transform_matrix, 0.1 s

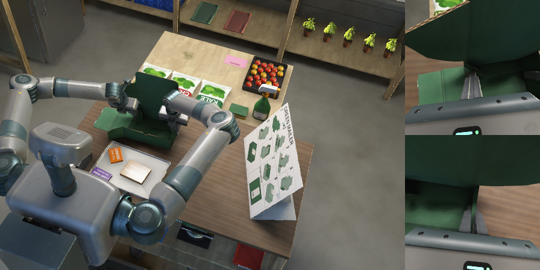R 705 -96 35, 16 1 -99, 4 -100 0, 9. L 723 112 55, 42 -15 -89, 1 -99 17, 0. Base. Camera -430 -503 1529, 61 15 -78, 32 -95 7
right matrix: 0.987 0.038 0.158 0.705 0.037 -0.999 0.009 -0.096 0.159 -0.003 -0.987 0.035; gripper: 0.009
left matrix: 0.907 0.006 0.422 0.723 0.075 -0.986 -0.147 0.112 0.415 0.165 -0.895 0.055; gripper: 0.000
base: 0.000 0.000 0.000

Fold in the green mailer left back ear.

right matrix: 0.989 0.037 0.146 0.705 0.037 -0.999 0.003 -0.096 0.146 0.002 -0.989 0.024; gripper: 0.000
left matrix: 0.926 0.002 0.378 0.693 0.083 -0.977 -0.198 0.172 0.368 0.215 -0.905 0.053
base: 0.000 0.000 -0.001
